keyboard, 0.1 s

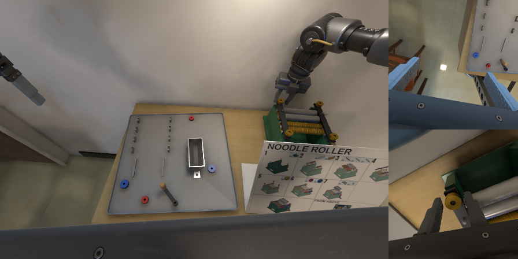R 379 521 504, 0 100 0, 95 0 -30, 37. L -420 275 277, 0 100 0, 99 0 -12, 110. Base. Head -3 56. Camera 670, 0 83 56, 100 0 0

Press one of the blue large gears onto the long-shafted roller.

R> a1 r10 s1
